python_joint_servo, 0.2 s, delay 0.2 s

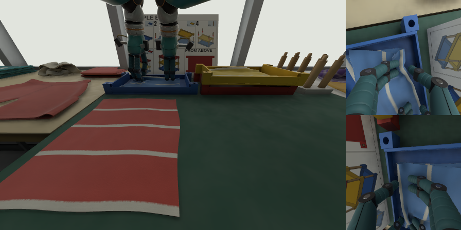R joints 111 20 -77 45 -105 74 50, 694 13 32, 31 0 -95, -95 -1 -31, 18, tips 0 -18 145, 12 17 147, -12 17 146. L joints 111 39 -85 57 -93 75 27, 689 134 31, 19 6 -98, 95 -27 17, 18, tips 0 18 146, 12 -17 146, -12 -17 147. Torso joints 399. Base. Head 0 32. Camera 187 0 147, 85 0 -53, 0 -100 0
right.servo_j([1.932, 0.356, -1.339, 0.791, -1.833, 1.285, 0.879])
right.gripper.move(0.018)
right.move_thumb(0.000, -0.018, 0.145)
right.move_index(0.012, 0.017, 0.147)
right.move_middle(-0.012, 0.017, 0.146)
left.servo_j([1.929, 0.683, -1.487, 0.988, -1.618, 1.307, 0.477])
left.gripper.move(0.018)
left.move_thumb(0.000, 0.018, 0.146)
left.move_index(0.012, -0.017, 0.146)
left.move_middle(-0.012, -0.017, 0.147)
torso.move(0.399)
base.move(0.000, 0.000, 0.000)
head.move(0.001, 0.558)

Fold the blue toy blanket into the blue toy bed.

right.servo_j([1.946, 0.372, -1.333, 0.818, -1.827, 1.305, 0.890])
right.move_index(0.012, 0.017, 0.146)
right.move_middle(-0.012, 0.018, 0.147)
left.servo_j([1.943, 0.695, -1.479, 1.000, -1.609, 1.324, 0.500])
left.move_thumb(0.000, 0.019, 0.146)
left.move_index(0.012, -0.018, 0.147)
